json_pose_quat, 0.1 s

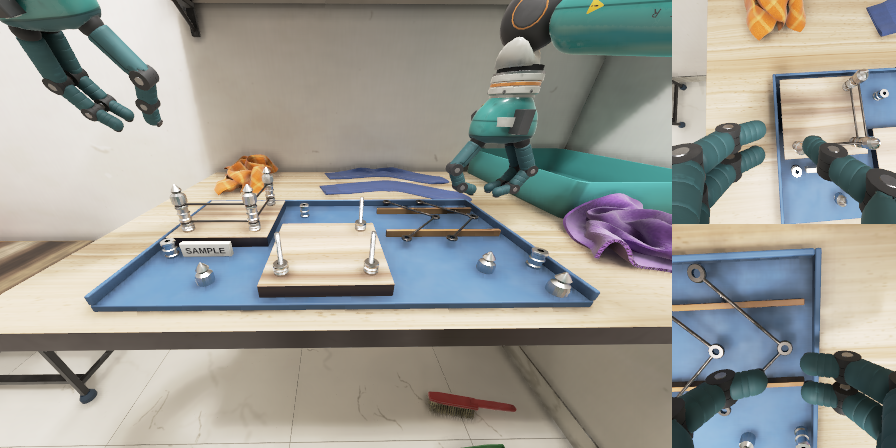R 560 -257 68, 0 0 -100, 0 -100 0, 23, tips 0 -20 130, 12 19 131, -12 19 131. L 518 257 195, 45 -5 -89, -11 -99 0, 29, tips 0 23 145, 12 -22 146, -12 -23 147. Base. Head -1 28. Camera 193 -1 203, 89 -1 -46, -1 -100 0
{"right": {"position": [0.560, -0.257, 0.068], "rotation": [0.002, 1.000, 0.002, 0.000], "gripper": 0.023, "thumb": [0.000, -0.020, 0.130], "index": [0.012, 0.019, 0.131], "middle": [-0.012, 0.019, 0.131]}, "left": {"position": [0.518, 0.257, 0.195], "rotation": [0.014, 0.971, -0.055, 0.231], "gripper": 0.029, "thumb": [0.000, 0.023, 0.145], "index": [0.012, -0.022, 0.146], "middle": [-0.012, -0.023, 0.147]}, "base": [0.000, 0.000, 0.000], "head": [-0.013, 0.481]}

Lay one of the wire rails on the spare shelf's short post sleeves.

{"right": {"thumb": [0.000, -0.021, 0.130], "index": [0.012, 0.020, 0.131], "middle": [-0.012, 0.020, 0.131]}, "left": {"position": [0.519, 0.257, 0.195], "rotation": [0.013, 0.971, -0.056, 0.232], "thumb": [0.000, 0.024, 0.145], "middle": [-0.012, -0.022, 0.147]}, "head": [-0.012, 0.479]}
